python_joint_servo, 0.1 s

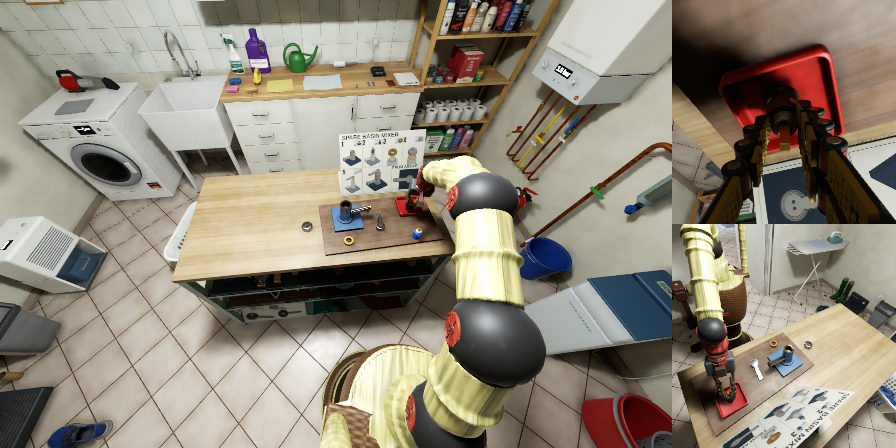R joints 1 30 40 60 0 31 -1, 811 -15 928, 34 0 -94, 1 100 0, 25. Torso joints 255. Camera 51 205 1737, 57 11 -81, 19 -98 0
arm.servo_j([0.022, 0.516, 0.693, 1.043, 0.007, 0.540, -0.020])
arm.gripper.move(0.025)
torso.move(0.255)

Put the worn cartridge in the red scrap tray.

arm.servo_j([0.022, 0.518, 0.694, 1.043, 0.008, 0.539, -0.020])
arm.gripper.move(0.045)
